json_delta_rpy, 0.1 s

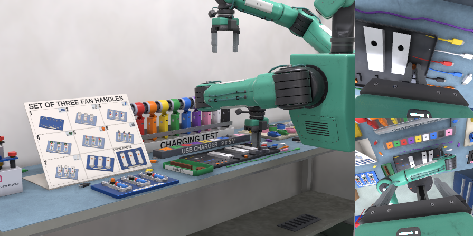R 536 34 1236, 0 0 -100, 0 -100 0, 110. L 527 -165 818, 0 0 -100, 0 -100 0, 11. Base. Camera -766 1495 1255, 73 -67 -15, -68 -73 0

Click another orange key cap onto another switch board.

{"left": {"position": {"x": 0.0, "y": 0.0, "z": 6.6}, "grip": 0.00}}
